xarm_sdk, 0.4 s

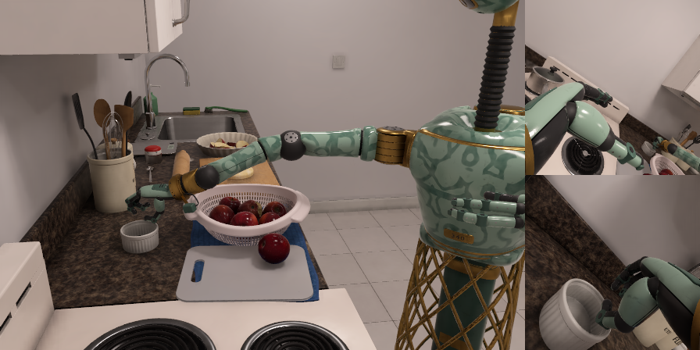R 452 -650 71, 25 -42 -87, 48 -73 49, 10, tips 14 23 91, 15 55 92, 6 37 61. L 403 65 291, -20 -97 -9, -97 21 -12, 81, tips 13 10 103, 18 -89 104, 3 -89 105. Camera 1021 171 534, -74 -58 -35, -61 79 0
right.set_servo_cartesian([452.1, -650.1, 71.3, 151.0, 1.2, 32.8])
right.set_gripper_position(106)
right.move_thumb(14.3, 23.2, 90.6)
right.move_index(14.6, 55.3, 91.8)
right.move_middle(5.5, 36.5, 61.4)
left.set_servo_cartesian([403.4, 65.4, 291.3, -127.6, -81.4, -154.5])
left.set_gripper_position(850)
left.move_thumb(12.7, 10.3, 103.3)
left.move_index(17.8, -89.0, 104.3)
left.move_middle(3.4, -89.5, 105.3)

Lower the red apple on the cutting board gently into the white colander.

right.set_servo_cartesian([451.2, -648.1, 83.5, 152.0, 2.0, 33.8])
right.set_gripper_position(250)
right.move_thumb(12.8, 11.6, 91.5)
right.move_index(13.1, 67.9, 92.8)
right.move_middle(5.5, 36.6, 61.7)
left.set_servo_cartesian([403.5, 65.3, 291.2, -127.0, -81.4, -155.1])
